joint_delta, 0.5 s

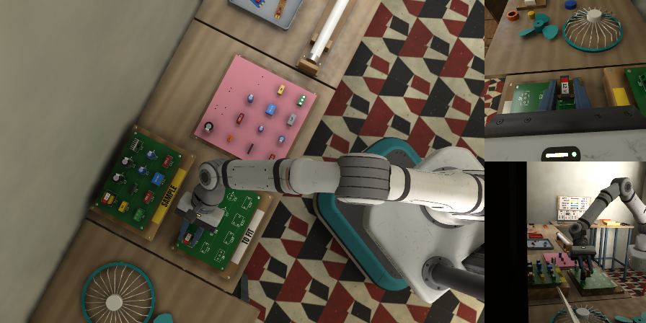R joints -47 48 86 73 50 60, 402 615 72, -34 72 -61, 91 42 0, 25. Torso joints 446. Camera 373 453 1430, 7 -5 -100, -61 -79 0

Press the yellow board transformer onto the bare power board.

R495527497523490471476
